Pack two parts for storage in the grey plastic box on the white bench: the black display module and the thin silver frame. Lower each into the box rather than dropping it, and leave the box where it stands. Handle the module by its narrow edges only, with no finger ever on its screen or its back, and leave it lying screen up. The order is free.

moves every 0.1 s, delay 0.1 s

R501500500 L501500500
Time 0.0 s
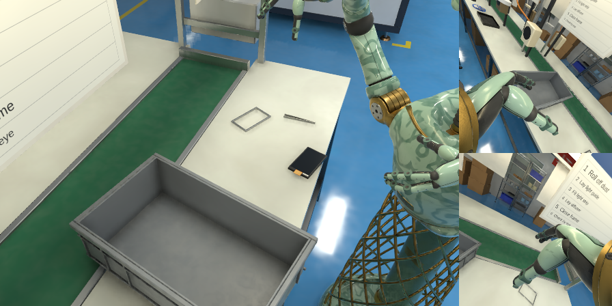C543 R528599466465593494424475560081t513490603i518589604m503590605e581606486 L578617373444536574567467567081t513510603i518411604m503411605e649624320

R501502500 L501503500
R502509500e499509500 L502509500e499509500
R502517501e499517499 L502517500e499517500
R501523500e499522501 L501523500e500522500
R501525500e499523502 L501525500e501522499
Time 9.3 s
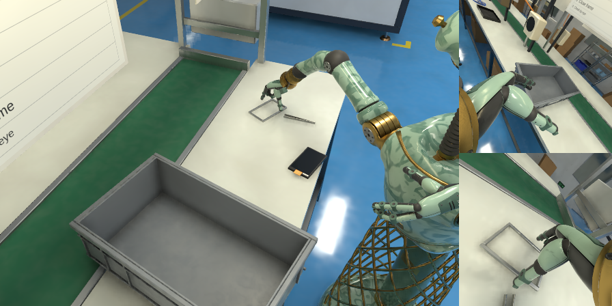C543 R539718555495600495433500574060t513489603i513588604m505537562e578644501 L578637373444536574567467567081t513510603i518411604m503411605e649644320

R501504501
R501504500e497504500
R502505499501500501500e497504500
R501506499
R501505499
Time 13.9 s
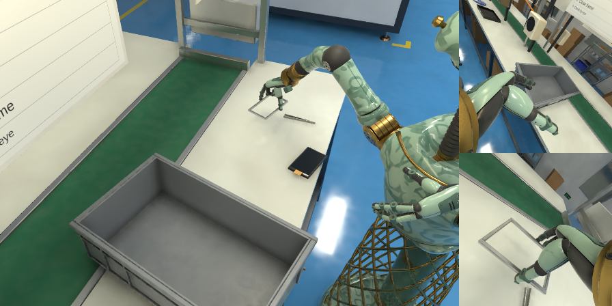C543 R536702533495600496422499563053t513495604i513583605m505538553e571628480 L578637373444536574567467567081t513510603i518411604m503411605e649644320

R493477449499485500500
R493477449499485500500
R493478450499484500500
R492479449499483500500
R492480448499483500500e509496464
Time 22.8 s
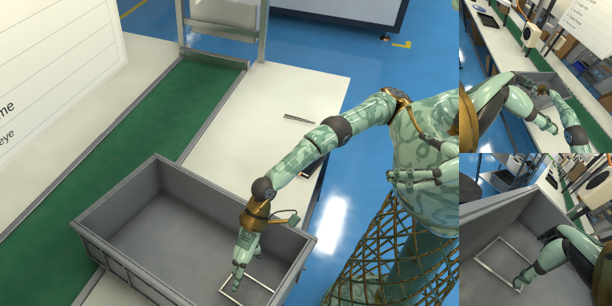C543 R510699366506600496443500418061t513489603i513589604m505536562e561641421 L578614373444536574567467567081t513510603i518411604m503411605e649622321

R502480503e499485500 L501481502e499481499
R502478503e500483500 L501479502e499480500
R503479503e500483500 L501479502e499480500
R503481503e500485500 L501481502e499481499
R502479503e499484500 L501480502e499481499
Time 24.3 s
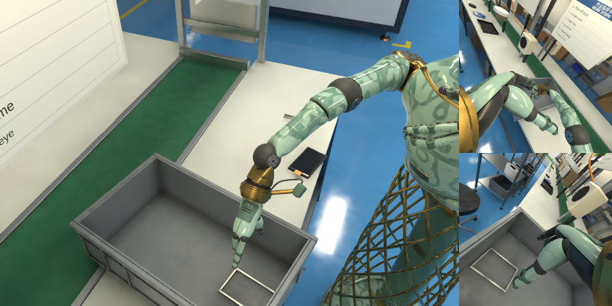C543 R510676366506600496443500418061t513489603i513589604m505536562e561616421 L578591373444536574567467567081t513510603i518411604m503411605e649597320

R508499522499505500500
R512499532500508500500
R515500541500512500500
R517500548499515499500
R518501552500517499500
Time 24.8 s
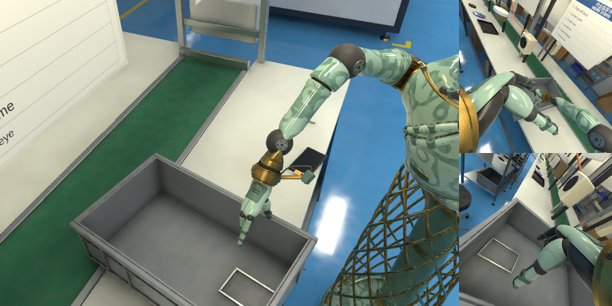C543 R515676381505600494431499428061t513489603i513589604m505536562e560600428 L578591373444536575567467566081t513510603i518411604m503411605e649597321

R518502552500518499500
R518503550500518499500
R518504548500518499500
R518506546500519499500
R517510544500519499500
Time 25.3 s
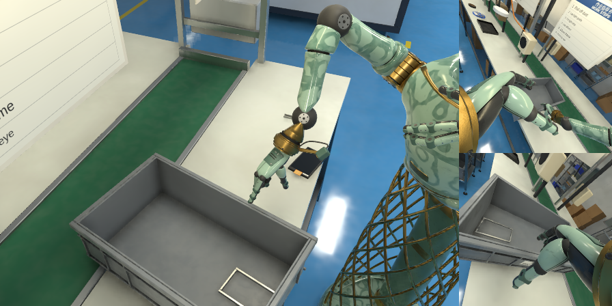C543 R525677407503600490411498455061t513489603i513589604m505536562e557591452 L578591373444536575567467566081t513510603i518411604m503411605e649597320

R516513543501519499500
R516517542501519499500
R517520540500519499500
R516524537500519499500
R516528534500519499500e490530515
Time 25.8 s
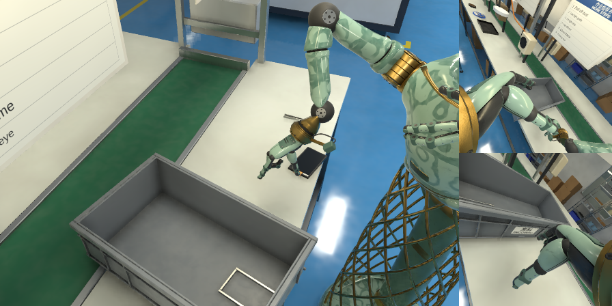C543 R533685429500599489401499489061t513489603i513589604m505536562e555596467 L578591373444536575567467566081t513510603i518411604m503411605e649597320

R516532531500519500500
R516534529500518500500
R518533529500518499500
R520532530500519499500
R523529533500519500500
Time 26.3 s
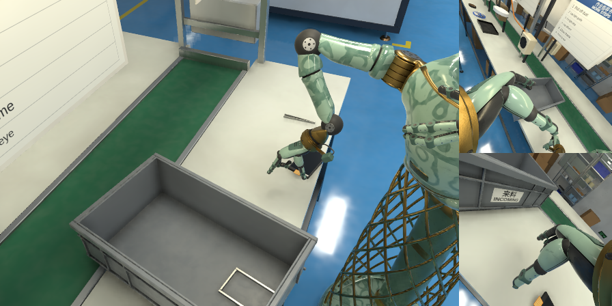C543 R542703446497599489403500525061t513489603i513589604m505536562e550615473 L578591373444536574567467567081t513510603i518411604m503411605e649597320

R526526537500518500500
R528522540500517500500
R530518540499516500500
R529514538499514499500
R527510534500511499500
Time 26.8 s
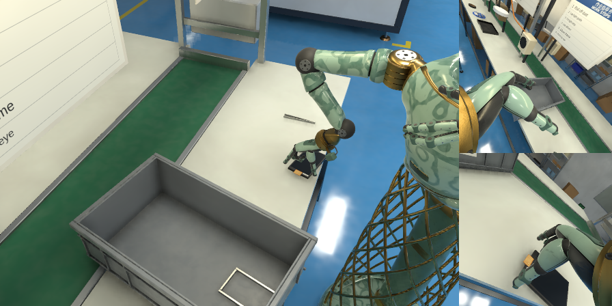C543 R556715467493599489416500555061t513489603i513589604m505536562e553631481 L578591373444536574567467566081t513510603i518411604m503411605e649597320

R523508529501507500500
R518506523e511507514
R513504516
R509503510
R505501505
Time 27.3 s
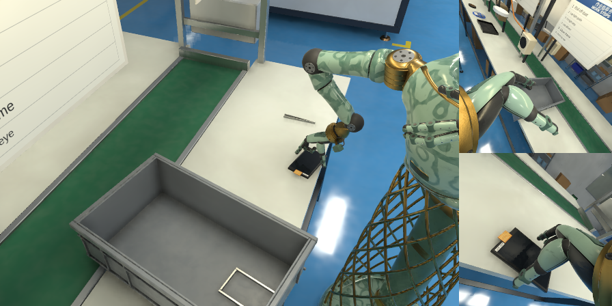C543 R566719480492599490421500561061t513489603i513589604m505536562e560636490 L578591373444536574567467567081t513510603i518411604m503411605e649597320

R502500501
hold
hold
R501500500
R500501501
R498502502500499500500
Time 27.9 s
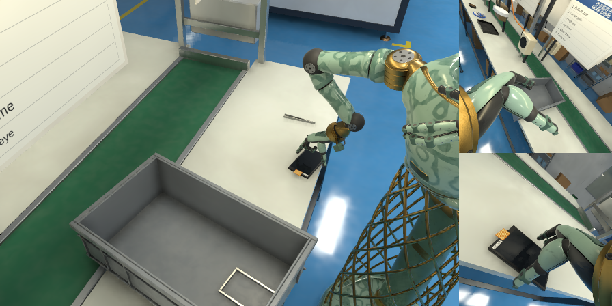C543 R567719481492599490421500561061t513489603i513589604m505536562e560637490 L578591373444536574567467567081t513510603i518411604m503411605e649597320

R497503502
R498503501
R499504500
R501505500
R501505500
